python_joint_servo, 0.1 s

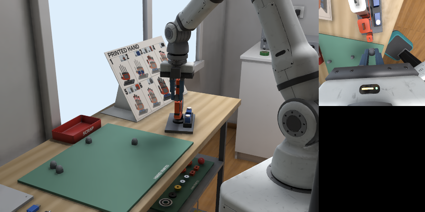R joints 3 24 107 0 50 -132, 558 -24 158, -1 0 -100, -78 -63 1, 18. Torso joints 475. Base. Camera -359 812 600, 72 -59 -36, -64 -77 0
arm.servo_j([0.050, 0.420, 1.868, 0.005, 0.865, -2.306])
arm.gripper.move(0.018)
torso.move(0.475)
base.move(0.000, 0.000, 0.000)

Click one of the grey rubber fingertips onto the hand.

arm.servo_j([0.084, 0.451, 1.794, 0.002, 0.906, -2.390])
arm.gripper.move(0.000)
